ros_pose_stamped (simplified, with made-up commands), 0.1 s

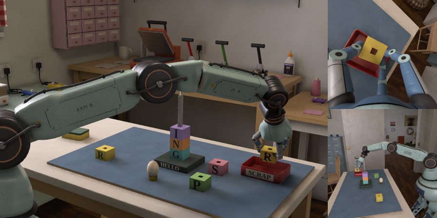R 643 -439 86, 50 3 -86, 4 -100 -1, 35, tips 0 -54 148, 10 6 148, -10 6 148. Base. Camera -663 -801 586, 83 49 -27, 51 -86 1
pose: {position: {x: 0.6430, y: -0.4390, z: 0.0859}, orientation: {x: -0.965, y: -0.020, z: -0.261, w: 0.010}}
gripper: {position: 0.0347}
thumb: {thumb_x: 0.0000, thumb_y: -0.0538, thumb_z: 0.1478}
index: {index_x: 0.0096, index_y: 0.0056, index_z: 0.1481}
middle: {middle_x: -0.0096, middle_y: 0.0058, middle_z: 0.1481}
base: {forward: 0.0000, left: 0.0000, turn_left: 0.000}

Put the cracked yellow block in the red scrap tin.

pose: {position: {x: 0.6394, y: -0.4372, z: 0.0699}, orientation: {x: -0.965, y: -0.020, z: -0.261, w: 0.010}}
gripper: {position: 0.0200}
thumb: {thumb_x: 0.0000, thumb_y: -0.0435, thumb_z: 0.1472}
index: {index_x: 0.0069, index_y: -0.0010, index_z: 0.1456}
middle: {middle_x: -0.0074, middle_y: -0.0003, middle_z: 0.1460}
base: {forward: 0.0001, left: 0.0002, turn_left: 0.000}
